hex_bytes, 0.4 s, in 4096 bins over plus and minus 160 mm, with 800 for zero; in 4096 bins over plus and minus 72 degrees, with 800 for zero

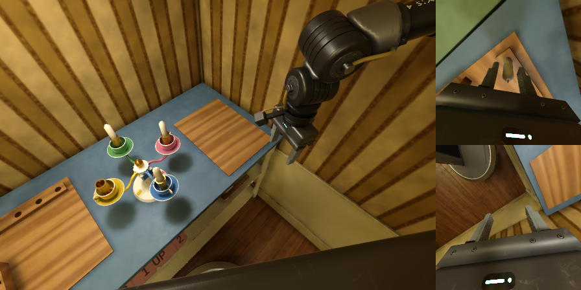R 175 447 319, 0 100 0, -39 0 92, 70. L -779 697 186, 0 100 0, 6 0 100, 40. Base. Camera 1529, 0 80 60, 100 0 0

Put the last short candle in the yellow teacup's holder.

8008008008008008005D78047FD80C8027FC801FEE800800800
